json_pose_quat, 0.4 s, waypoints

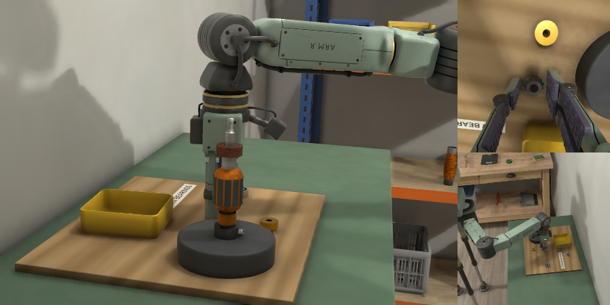R 702 -166 852, 0 0 -100, -14 99 0, 37. Camera 502 691 1160, 21 -95 -24, -97 -23 3
{"arm": {"position": [0.702, -0.166, 0.852], "rotation": [0.002, 0.071, -0.998, -0.002], "gripper": 0.037}}

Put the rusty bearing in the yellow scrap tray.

{"arm": {"position": [0.702, -0.166, 0.856], "rotation": [0.003, 0.071, -0.997, -0.002], "gripper": 0.046}}
